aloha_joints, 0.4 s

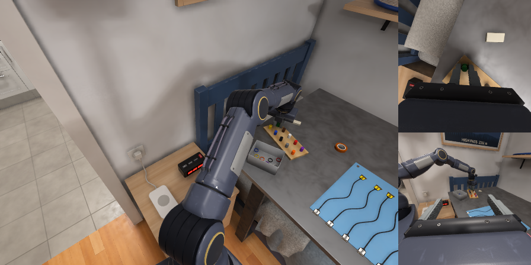R joints 15 16 -2 125 74 74 27, 417 -92 259, 24 97 -7, 96 -23 14, 110. L joints 27 59 6 42 -27 58 12, 672 500 28, 21 11 -97, 49 -87 1, 18. Torso joints 521. Camera 41 71 698, 31 61 -73, 88 -47 -2
[0.469, 1.031, 0.103, 0.729, -0.465, 1.005, 0.216, 0.16, 0.256, 0.287, -0.040, 2.175, 1.295, 1.288, 0.466, 1.00, 0.521]

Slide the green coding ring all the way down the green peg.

[0.472, 1.032, 0.106, 0.729, -0.461, 1.005, 0.216, 0.27, 0.256, 0.287, -0.040, 2.174, 1.296, 1.287, 0.467, 1.00, 0.520]
